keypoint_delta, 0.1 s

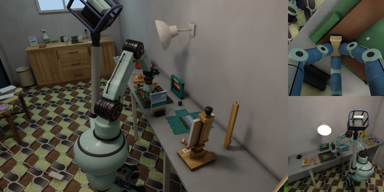R 7 798 1336, -4 100 -2, 84 4 54, 9, tips 0 -13 146, 11 6 146, -11 6 146. Base. Camera 1655, -2 49 87, 100 4 0

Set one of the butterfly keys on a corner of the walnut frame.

R500505500507500505493500495t500510495i489491493m510494494 B500500500
